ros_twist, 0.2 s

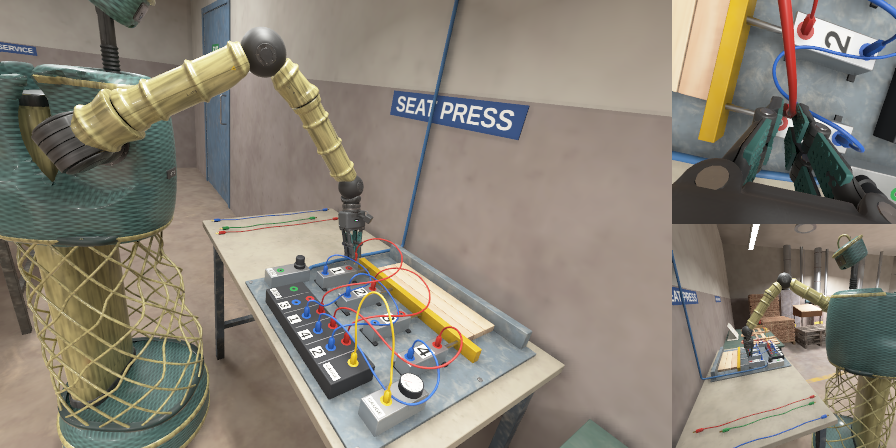R 825 -33 125, 15 -24 -96, -86 -51 0, 14. Base. Camera 688 -1067 649, 6 92 -38, 99 -1 12

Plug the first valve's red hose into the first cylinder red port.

twist: {linear: {x: -0.012, y: 0.023, z: -0.017}, angular: {x: 0.00, y: 0.00, z: 0.00}}
gripper: {position: 0.000}
cmd_vel: {linear: {x: 0.000, y: 0.000}, angular: {z: 0.00}}
